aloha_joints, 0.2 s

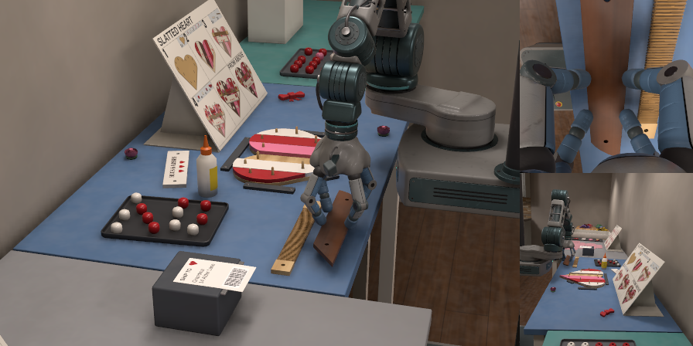R joints 21 -104 22 120 0 39 127, 261 275 40, 0 0 -100, 70 -71 0, 56, tips 0 -38 156, 38 0 156, 0 38 156, -38 0 156. Torso joints 580. Base. Camera 2 1707 783, 25 -87 -41, -96 -27 -1
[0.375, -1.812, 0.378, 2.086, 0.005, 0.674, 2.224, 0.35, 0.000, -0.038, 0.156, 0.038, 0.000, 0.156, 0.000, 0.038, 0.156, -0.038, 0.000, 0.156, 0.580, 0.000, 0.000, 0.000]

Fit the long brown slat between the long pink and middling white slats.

[0.440, -1.796, 0.258, 2.161, 0.003, 0.719, 1.961, 0.26, 0.000, -0.013, 0.146, 0.001, 0.000, 0.138, 0.000, -0.001, 0.137, -0.001, 0.000, 0.138, 0.580, 0.000, 0.000, 0.000]
